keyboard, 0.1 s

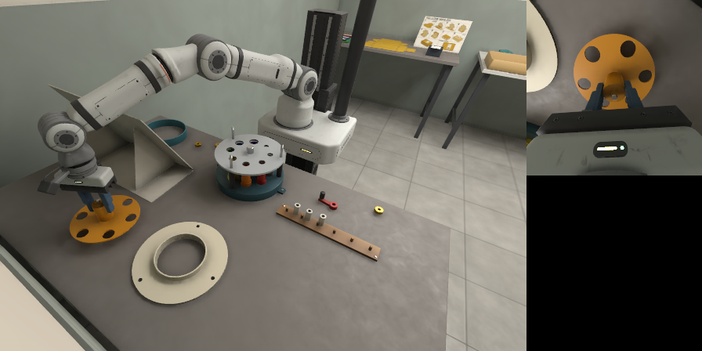R -404 506 467, 0 100 0, -100 0 5, 36. Base. Camera 578, 3 63 77, 100 -5 0

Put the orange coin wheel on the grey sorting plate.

> d3 r21 w3 x36
